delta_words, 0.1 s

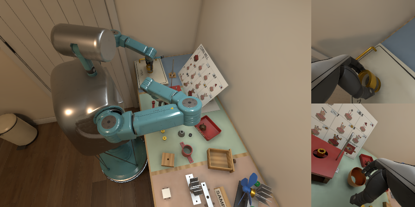R 46 758 515, 0 100 0, 98 0 -21, 72, tips 15 3 124, 21 90 125, 4 90 126. L -76 805 965, 0 100 0, 34 0 -94, 51, tips 15 -12 125, 21 -78 126, 4 -78 125. Base. Camera 1666, -3 81 59, 100 4 0

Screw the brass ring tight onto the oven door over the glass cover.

R right 0 close 1t500500500i500500500m500500500 L right 1 down 2 close 15t501484498i499511499m500506499 B500500500
